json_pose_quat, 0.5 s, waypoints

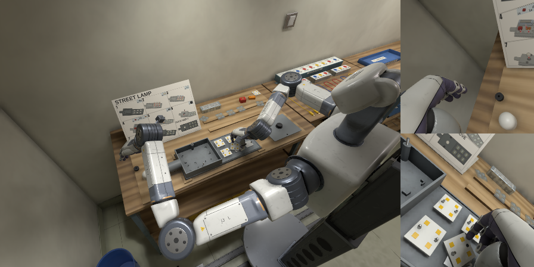R 424 53 57, 1 3 -100, 99 -11 0, 34, tips 16 13 124, 15 80 124, 7 44 75, -10 40 66, -21 38 59. L 543 513 201, 0 0 -100, -83 -55 0, 96, tips 15 12 123, 21 -106 124, 4 -106 125, -13 -107 122, -28 -104 102. Base. Camera -17 581 854, 57 -39 -72, -59 -80 -4
{"right": {"position": [0.424, 0.053, 0.057], "rotation": [0.009, -0.744, -0.668, -0.012], "gripper": 0.034, "thumb": [0.016, 0.013, 0.124], "index": [0.015, 0.080, 0.124], "middle": [0.007, 0.044, 0.075], "ring": [-0.010, 0.040, 0.066], "little": [-0.021, 0.038, 0.059]}, "left": {"position": [0.543, 0.513, 0.201], "rotation": [0.001, -0.881, 0.474, -0.001], "gripper": 0.096, "thumb": [0.015, 0.012, 0.123], "index": [0.021, -0.106, 0.124], "middle": [0.004, -0.106, 0.125], "ring": [-0.013, -0.107, 0.122], "little": [-0.028, -0.104, 0.102]}, "base": [0.000, 0.000, 0.000]}

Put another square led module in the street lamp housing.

{"right": {"position": [0.425, 0.054, 0.071], "rotation": [0.001, -0.526, -0.850, -0.001], "gripper": 0.035, "thumb": [0.015, 0.012, 0.124], "index": [0.015, 0.081, 0.125], "little": [-0.021, 0.039, 0.059]}, "left": {"position": [0.543, 0.512, 0.202]}}
